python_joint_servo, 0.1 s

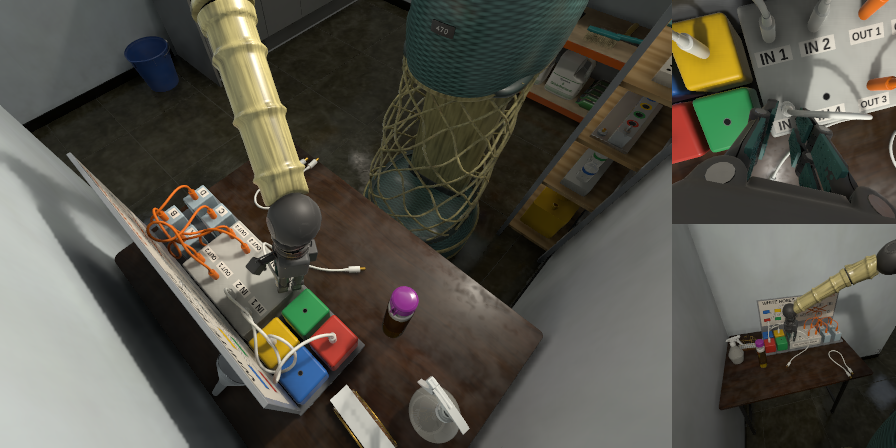R joints 110 5 46 84 106 56 -76, 829 59 111, 16 -12 -98, -57 -82 1, 27. Torso joints 661. Base. Camera 951 336 801, -36 -35 -86, -65 76 -4
arm.servo_j([1.914, 0.088, 0.796, 1.463, 1.847, 0.972, -1.331])
arm.gripper.move(0.027)
torso.move(0.661)
base.move(0.000, 0.000, 0.000)

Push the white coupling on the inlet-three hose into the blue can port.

arm.servo_j([1.930, 0.073, 0.786, 1.489, 1.854, 0.959, -1.302])
torso.move(0.662)
